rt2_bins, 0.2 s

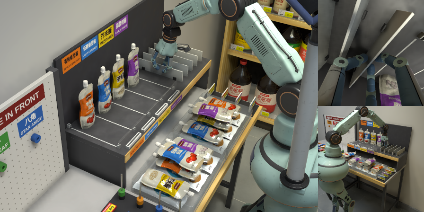R 596 -211 215, 17 0 -99, 1 100 0, 17, tips 0 -16 146, 14 8 146, -14 8 146. Base. Camera -100 1261 1214, 34 -72 -60, -89 -46 4

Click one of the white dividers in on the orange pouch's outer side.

0 128 126 128 128 128 128 234 128 130 128 127 127 128 130 127 128 128 128 128
